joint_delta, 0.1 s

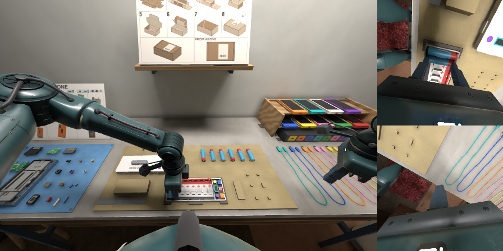R joints 109 96 -104 122 -89 95 -19, 316 -425 139, 0 0 -100, 72 -70 0, 0. L joints 102 19 -117 117 90 -64 5, 339 44 41, 0 0 -100, 100 1 0, 53. Torso joints 404. Base. Head 0 38. Camera 114 0 495, 79 0 -61, 0 -100 0

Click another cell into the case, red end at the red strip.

R505500506500505509500500 L525505506513523496498500 T496 B500500500 E501500
